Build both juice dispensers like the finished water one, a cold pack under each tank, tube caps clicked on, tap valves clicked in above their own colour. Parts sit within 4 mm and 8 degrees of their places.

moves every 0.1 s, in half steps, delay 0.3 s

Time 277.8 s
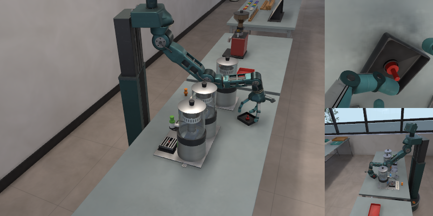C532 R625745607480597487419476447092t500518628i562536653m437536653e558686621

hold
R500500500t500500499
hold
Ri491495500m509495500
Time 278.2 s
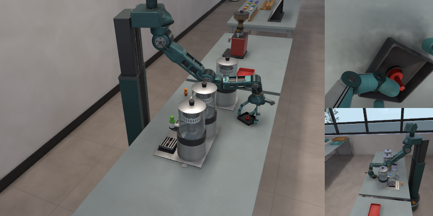C532 R625747607480597487419476447093t500519625i562536653m437536653e558686621

Ri489493500m511494500
Ri489494500m511494500
Rt500500501
Ri492495499m509495499
Rt500499502i489493499m512493499
Ri486492499m514492499
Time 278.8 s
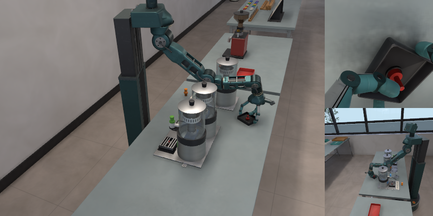C532 R625747607480597487419476447080t500519625i554531653m446531653e558686621

Rt500499502i483490499m516491499
Ri480489499m519489499
Ri478487498m521488498
hold
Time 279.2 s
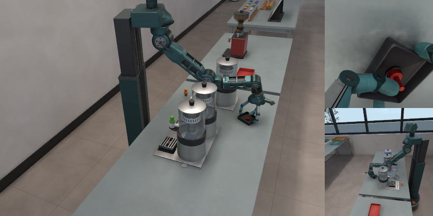C532 R625747607480597487419476447077t500518627i553531652m447531652e558686621

hold
R500474500
R494450501
R471446506500496496500
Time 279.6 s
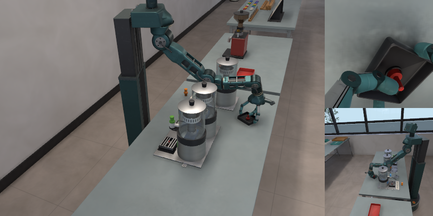C532 R625747607480597487419476447077t500518628i553530652m447531652e558686621

R442460509502490495500
R415472514502486495500
R403480516501484493500
R392490517501484493500
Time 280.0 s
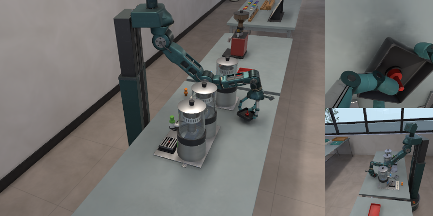C532 R618737608484598486420479443077t500518628i553530652m447531652e553692622

R389492516502482495500
R388496518503482496500
R389498520503482496500
R394504520501484497500
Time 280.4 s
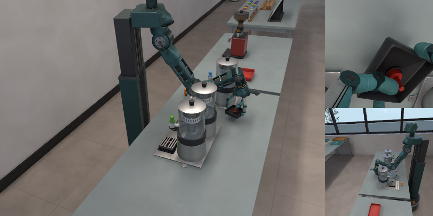C532 R599734611491599485426484435077t500518628i553530652m447531652e535705625

R403506518501486497500
R420508516501488497500
R437508514501490497500
R465506506
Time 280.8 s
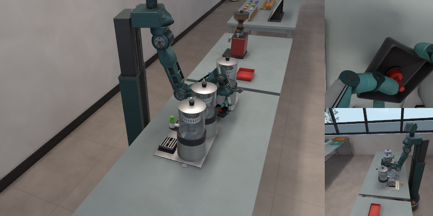C532 R578735615496599485433487427077t500518628i553530652m447531652e517712629

hold
hold
hold
hold
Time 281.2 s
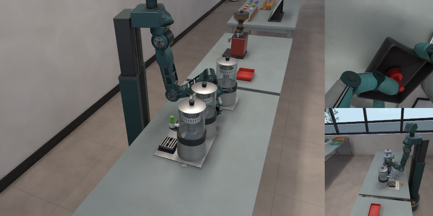C532 R570736617499599485436488424077t500518628i553530652m447531652e509714632

hold
R498498501
R500490500e500490500
R500480500e500478500
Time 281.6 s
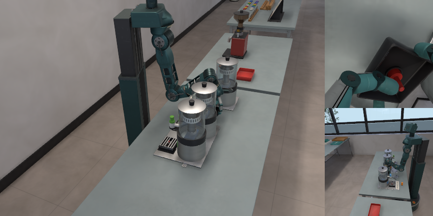C532 R570736617498599486436488424077t500518628i553530652m447531652e509714632

R500468500e500466500
R500460500e500460500
R500450500e504456498
R500446500e508454498
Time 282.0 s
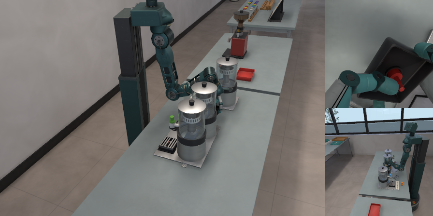C532 R570732617498599486436488424077t500518628i553530652m447531652e509710632

R500450500e506456499
R500456500e502456499
R500458500e500456500
R500456500e500456500
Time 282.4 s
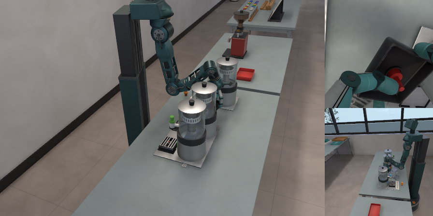C532 R570721617498599486436488424077t500518628i553530652m447531652e510701631

R500454500e502456499
R500456500e502456499
R500456500e502456499
R500458500e500456500
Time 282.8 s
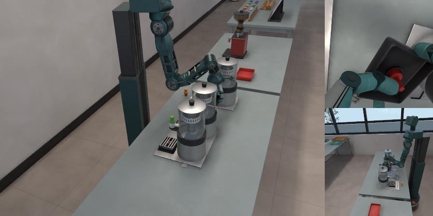C532 R570712617498599486436488424077t500518628i553530652m447531652e510692631

R500456500e500456500
R500456500e500456500
R500458500e500456500
R500458500e500456500
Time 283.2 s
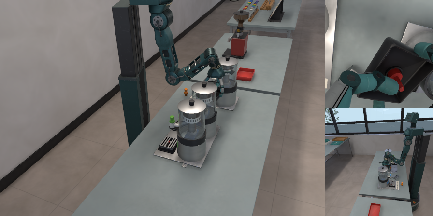C532 R570703617498599486436488424077t500518628i553530652m447531652e510683631

R500456500e500456500
R500454500e502456499
R500456500e500456500
R500456500e500456500
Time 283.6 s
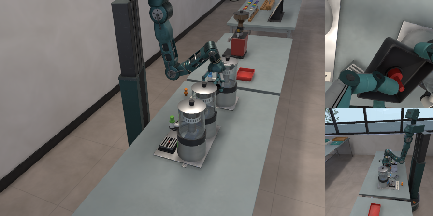C532 R570693617498599486436488424077t500518628i553530652m447531652e510674631

R498458501e498456501
R500460500e498456501
R500468500e495458503
R500478500e495468503
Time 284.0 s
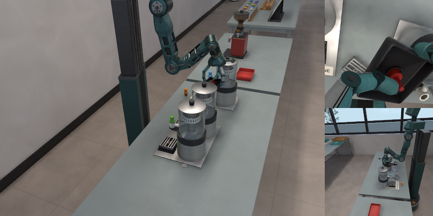C532 R570685617498599486436488424077t500518628i553530652m447531652e510665631

R500488500e496484502
hold
hold
hold
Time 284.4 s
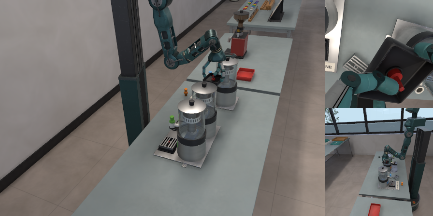C532 R570681617498599486436488424077t500518628i553530652m447531652e509659632

hold
B500500501
B498500506
B495500515
B491500526
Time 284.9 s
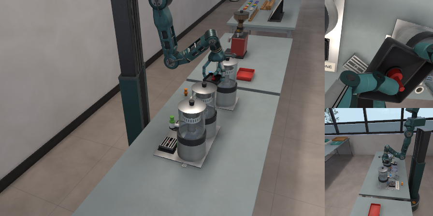C532 R570681617498599486436488424077t500518628i553530652m447531652e509659632

R497498504 B488500536
B485499545
B482499553
B479499560
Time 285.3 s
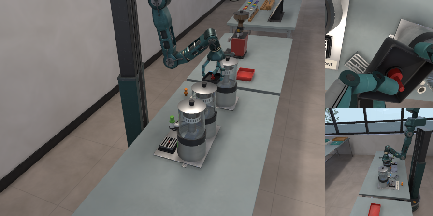C532 R568681623499599486441488420077t500518628i553530652m447531652e507659634

B477499566
B475498573
R498500501 B474498579
B473498581
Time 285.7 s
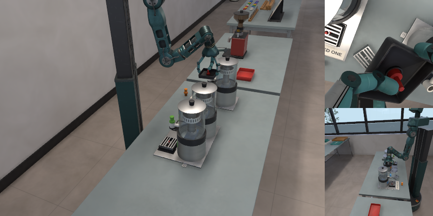C532 R562681640501599485455488411077t500518628i553530652m447531652e499659640

B471498583
R500498500 B471498585
B471497587
B471497586
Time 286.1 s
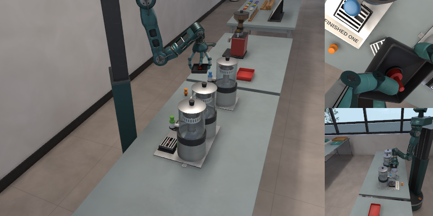C532 R548681660505599486477488404077t500518628i553530652m447531652e487659646

B471498583
B473498577
B475498575
B476498570
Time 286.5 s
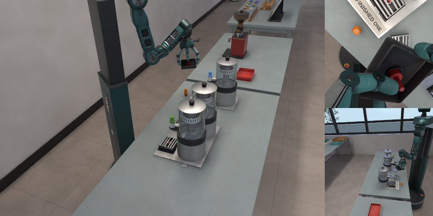C532 R529680678508599488501487401077t500518628i553530652m447531652e473659650

B478498563
R502500499 B481499556
B484499548
B487499539
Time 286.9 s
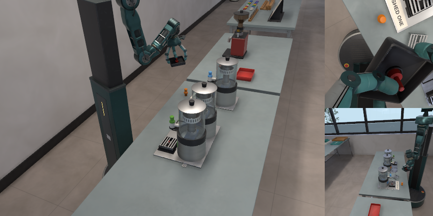C532 R510680689510599490521488403077t500518628i553530652m447531652e462659650

B489499531
R502500499 B493499521
R502500499 B496499511
R502500499 B497499497
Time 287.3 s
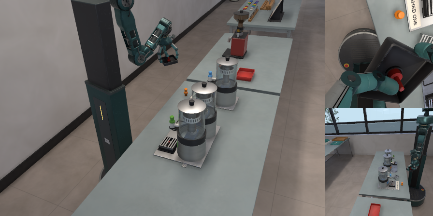C532 R499680693512599491532488406077t500518628i553530652m447531652e455659649

B492500480
R502500499 B484500460
R500498496 B476501444
B472501435
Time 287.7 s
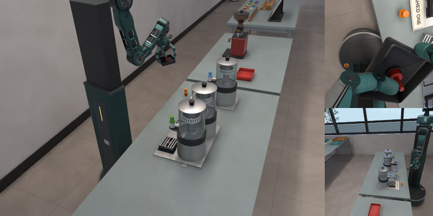C532 R498681692511599491533487406077t500518628i553530652m447531652e454659647

R496496493 B472501433
B477501441
B483500455
B491500477
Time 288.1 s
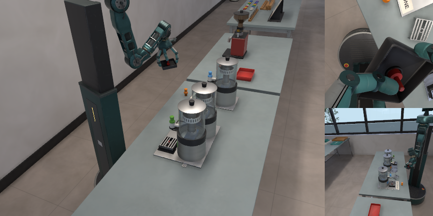C532 R500680669510599489515488402077t500518628i553530652m447531652e450659635

hold
R502502504
hold
hold
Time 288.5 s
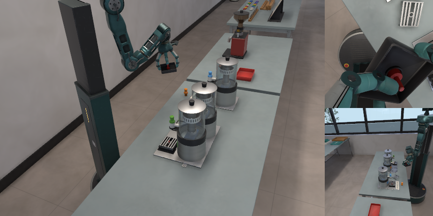C532 R501680662509599489509488401077t500518628i553530652m447531652e448659630

R497498499
hold
hold
hold
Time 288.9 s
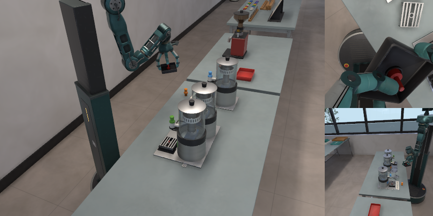C532 R501681663509599489509488401077t500518628i553530652m447531652e448659630

hold
hold
R495518482500492500500
R493542463497482499500
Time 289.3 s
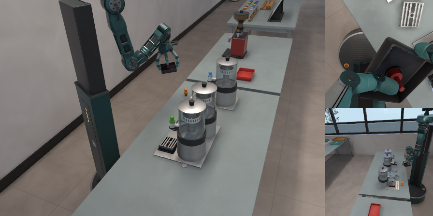C532 R501681663509599488509488401077t500518628i553530652m447531652e448659630

R491564442496474500500
R489574434495468498500
R488582428495466498500
R487582426495466498500
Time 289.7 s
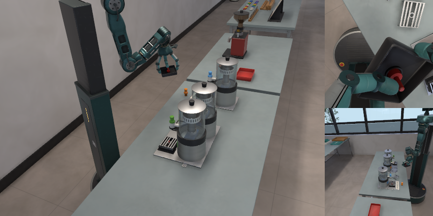C532 R500688657510599488520486403077t500518628i553530652m447531652e442659627

R487580426495466498500
R486580429494464496500
R486576429494464496500
R488572428492464497500
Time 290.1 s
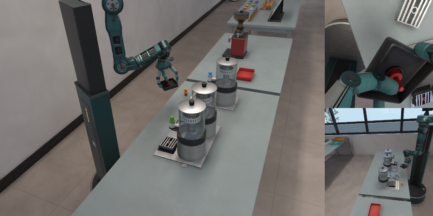C532 R497705641514598488542483411077t500518628i553530652m447531652e433660624

R489566425493464499500
R489564425493462499500
R489560425494462501500
R490556422492462502500
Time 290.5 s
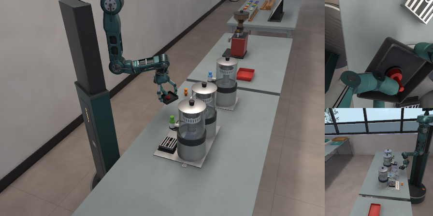C532 R495720626519598488563479425077t500518628i553530652m447531652e429660625

R494554418492460502500
R503552418492462502500
R531542424494472501500
R561528435496482500500
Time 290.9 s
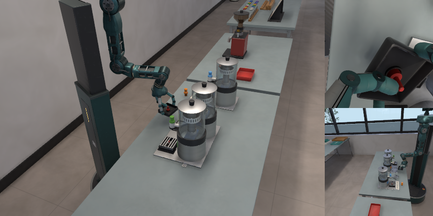C532 R492732610521597490581477446077t500518628i553530652m447531652e433660625

R578516450
R575512462
R562508473
R546504479
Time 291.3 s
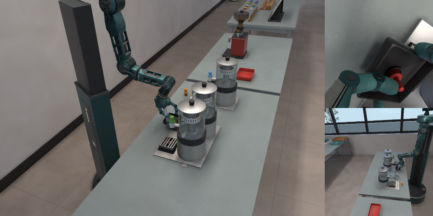C532 R504740596522597491588476459077t500518628i553530652m447531652e447659619

R524500490
hold
R500500500
hold
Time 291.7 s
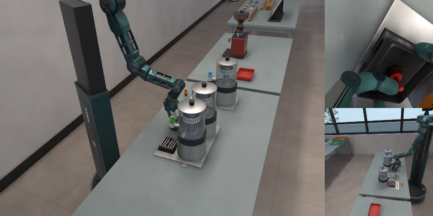C532 R512741592521597490588476459077t500518628i553530652m447531652e459656614

hold
R501506502503500487500
R499512503506500477500
R496514502506500481500
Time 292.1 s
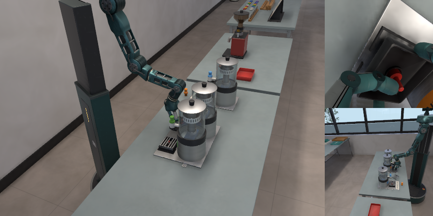C532 R512741592522597490588476459077t500518628i553530652m447531652e459656614

R498510501
R500508500
R500504500
R495502498
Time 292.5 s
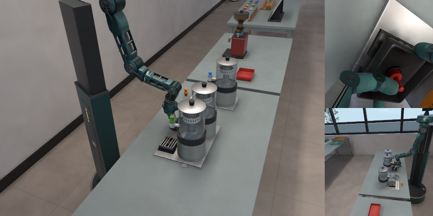C532 R512743592532594493585468458077t500518628i553530652m447531652e454657615

R489502496
R492502497497500508500
R500502500495500516500
R504508503495502516500t500501497i496498501m504498501
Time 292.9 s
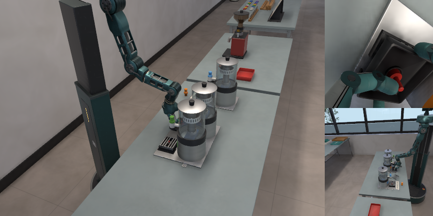C532 R511744592532595493585468458077t500518628i553530652m447531652e453657615

R505510502497502513500i494496501m506496501
Ri491495502m509495502
R502500499499500503500i487493501m513492501
Ri484491501m517490500
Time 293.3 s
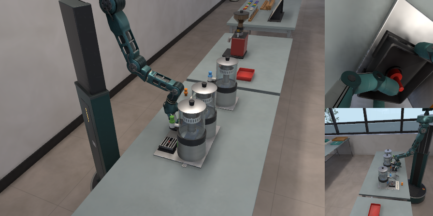C532 R511745592523597490587475458079t500519625i554531652m446531652e459655614

Ri481489499m519489499
Rt500500501i492495502m505497502
Ri497498502m499501502
Rt500499501i501501502m494503501
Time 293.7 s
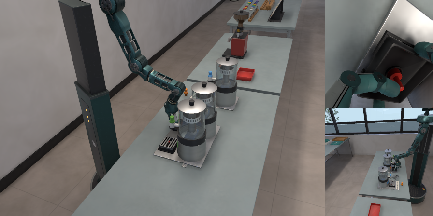C532 R512745592522597490588476459078t500519625i553531653m447531653e460655614

Rt500499502i505503501m490506500
Ri509505499m489506498
Rt500500502i508504498m497502499
R501500502t500501500i502501498m502499499
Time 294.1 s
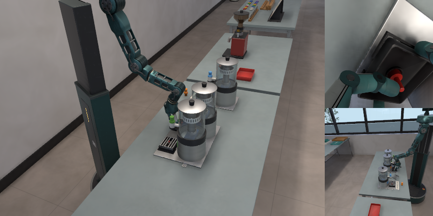C532 R512745592522597490588476458084t500519626i556532655m441534654e460655614

Rt500499497i498499499m504498500
Rt500494501
Rt500490503
Rt500490503m501499500
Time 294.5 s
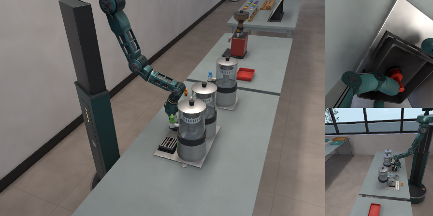C532 R512745592522597490588476458090t500519626i561535653m439535653e460655614

Rt500493501
Rt500499497
R496504502t500503494
R493488504t500502495
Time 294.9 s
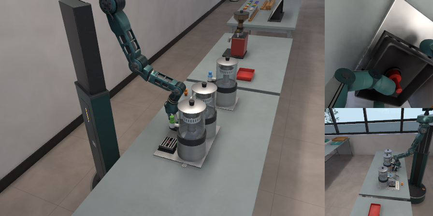C532 R512745592522597490588476458083t500511625i560534653m440535653e461655614

R487466505
R474466511
R460480518
R454494521
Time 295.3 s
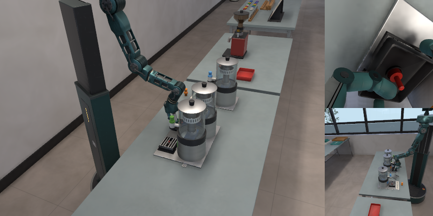C532 R511742593522597490588476458084t500513619i560534653m440535653e457656615

R456496520
R464498518
R471498514
R482498509
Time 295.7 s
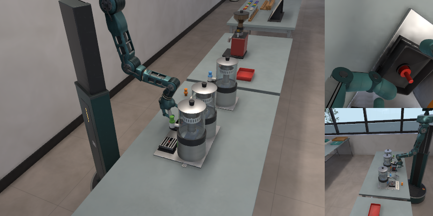C532 R502739596522597490588476458084t500513619i560534653m440535653e447659619

hold
hold
hold
hold
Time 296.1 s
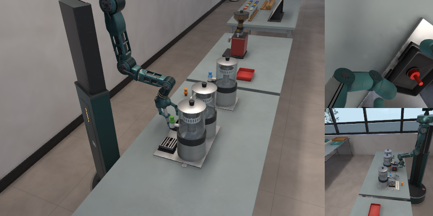C532 R498739599522597490588476458084t500513619i560534653m440535653e443659621

R506494521502508499500t500493511i499499500
R516486546505518497500t500456534i494497500m505497500
R525480571509528495500t500456531i490494500m509495500
R532476585511534495500t500463518i490494500m509495500
R534474593511536495500t500454504i490494500m509495500
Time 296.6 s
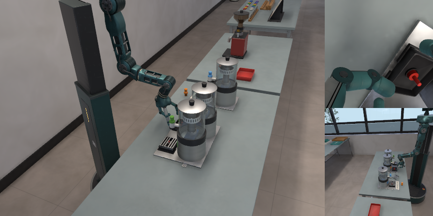C532 R500738603522597490585476453074t500501635i558533653m441534653e442659622

R536472594511538495500t500466500i490494500m509495500
R536472594512538494500t500484498i490494500m510495500
R538472593512538494500t500506498i490494500m510494500
R536474589512536494500t500514499i490494500m510494500
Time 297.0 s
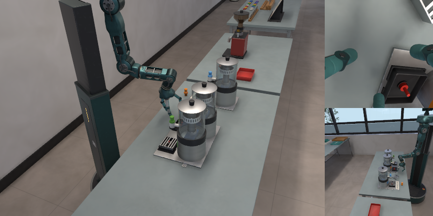C532 R507732623523597491567477429093t500439654i543525653m454526653e441660624

R533476582512534494500t500512500i489494500m511494500
R527480567511528495500t500512500i495497500m510494500
R522484552507520496500t500512500i495497500m505497500
R513490529505512497500t500512500m504498500
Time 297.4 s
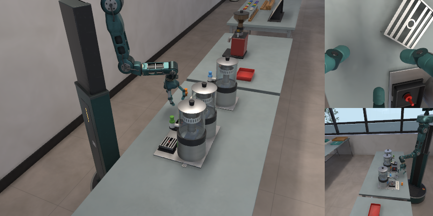C532 R513727639524597492549480415068t500451652i533519653m465520653e442659625

Rt500503499i494496498m507496498
Rt500514496i480489492m521488492
Rt500502500i499499500m501499500
Rt500511498i492495497m508495497
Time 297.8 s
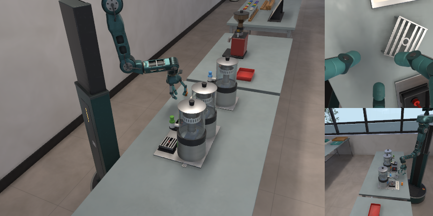C532 R516725646525597493540483410050t500464652i527516652m472516653e443659626

Rt500497502i510506504m490506503
R498504501
R498516501e500516500
R500528500e500530500
